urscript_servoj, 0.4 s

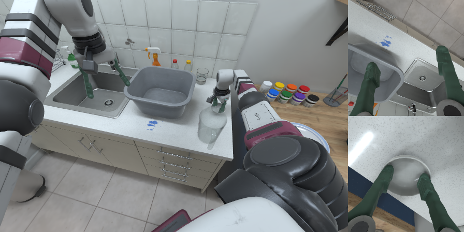R joints 39 53 27 -144 80 -115, 456 -549 34, -2 -12 -99, 98 -17 0, 45. L joints 100 -1 22 -158 115 -151, 527 -51 332, 0 0 -100, 0 100 0, 100. Torso joints 872. Camera 116 -41 606, 55 -34 -76, -52 -85 0
servoj([0.6791, 0.9211, 0.4718, -2.5135, 1.4031, -2.0000]) # right
rq_move(141) # right
servoj([1.7506, -0.0190, 0.3857, -2.7647, 2.0057, -2.6438]) # left
rq_move(0) # left
set_torso([0.872])

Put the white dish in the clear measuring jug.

servoj([0.6571, 0.9432, 0.5566, -2.4979, 1.4672, -1.9132]) # right
rq_move(111) # right
servoj([1.7434, -0.0192, 0.4027, -2.7654, 2.0149, -2.6403]) # left
